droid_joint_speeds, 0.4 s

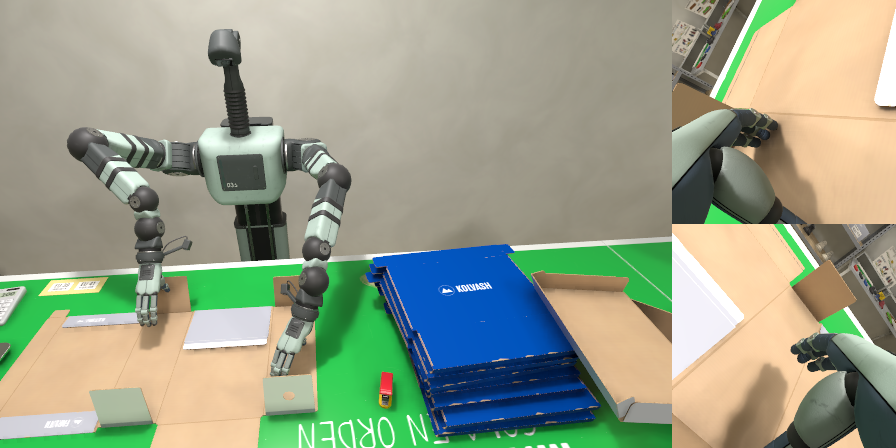R joints 126 32 44 111 45 16 -17, 541 -176 65, 0 1 -100, 100 0 0, 81, tips 13 -21 97, 17 99 98, 4 100 100, -11 100 97. L joints 102 18 41 55 15 -20 -60, 689 156 6, 2 -1 -100, -85 53 -2, 81, tips 14 21 97, 18 -99 98, 3 -100 99, -11 -100 97. Torso joints 764. Base. Camera 1311 233 766, -85 5 -53, 7 100 -1

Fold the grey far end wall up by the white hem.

[-0.07, -0.19, 0.01, -0.60, -0.08, -0.36, -0.24, 0.00, 0.000, 0.000, 0.000, 0.000, 0.000, 0.000, 0.000, 0.000, 0.000, 0.000, 0.000, 0.000, 0.01, 0.00, 0.00, 0.02, 0.00, 0.02, 0.00, 0.00, 0.000, 0.000, 0.000, 0.000, 0.000, 0.000, 0.000, 0.000, 0.000, 0.000, 0.000, 0.000, 0.000, 0.000, 0.000, 0.000]
